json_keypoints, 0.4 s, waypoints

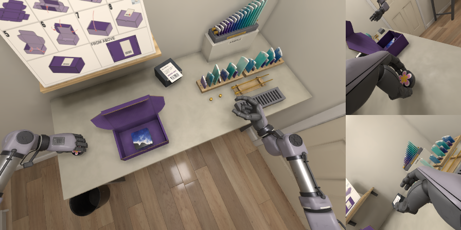R 498 -274 1050, 38 93 0, 93 -38 0, 44, tips 15 17 124, 23 76 126, 5 76 125, -11 40 66, -27 38 59. L 333 452 905, 0 1 -100, -15 99 1, 45, tips 15 -15 124, 23 -76 126, 5 -75 125, -13 -69 121, -33 -70 109. Base. Head 0 69. Camera 216 0 1661, 36 0 -93, 0 -100 0
{"right": {"points": [453.0, -385.0, 1049.5, 468.4, -261.7, 1050.0, 528.1, -286.0, 1049.7], "thumb": [14.6, 17.0, 124.5], "index": [23.1, 76.4, 125.7], "middle": [5.0, 76.5, 125.5], "ring": [-11.3, 40.0, 66.2], "little": [-27.1, 38.1, 59.3]}, "left": {"points": [333.0, 451.0, 1025.2, 328.1, 484.1, 905.5, 338.0, 419.6, 905.0], "thumb": [14.9, -15.5, 124.4], "index": [23.1, -76.2, 125.6], "middle": [5.0, -75.3, 125.2], "ring": [-12.8, -69.3, 121.4], "little": [-32.8, -69.7, 109.1]}, "base": [0.0, 0.0, 0.000], "head": [-0.001, 1.201]}

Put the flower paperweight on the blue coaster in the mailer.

{"right": {"points": [452.8, -385.5, 1049.7, 468.3, -262.3, 1050.1, 528.0, -286.6, 1049.8], "thumb": [14.5, 17.2, 124.4], "index": [23.3, 76.6, 125.7], "middle": [5.0, 76.5, 125.9], "ring": [-11.3, 40.0, 66.3], "little": [-27.2, 38.0, 59.3]}, "left": {"points": [347.5, 312.1, 1070.1, 340.7, 336.3, 950.1, 353.8, 287.6, 950.1], "thumb": [16.0, -32.5, 121.6], "index": [22.2, -65.7, 124.4], "middle": [5.0, -68.0, 123.4], "ring": [-13.0, -69.3, 121.4], "little": [-33.2, -69.5, 109.1]}, "base": [-0.1, 0.0, 0.000]}
